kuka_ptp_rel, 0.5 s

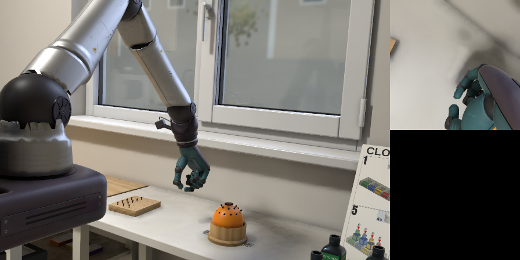R joints -15 49 -12 88 2 32 17, 584 59 90, -41 1 -91, 90 -19 -40, 3, tips 18 34 106, 18 60 108, 7 43 74, -10 41 66, -22 39 59. Torso joints 692. Base. Camera -366 -612 410, 82 56 -12, 56 -82 5

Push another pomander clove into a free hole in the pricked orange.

PTP_REL {A1 -33.36, A2 7.32, A3 -20.02, A4 4.79, A5 -2.36, A6 -7.91, A7 29.26}
GRIP(3.2)
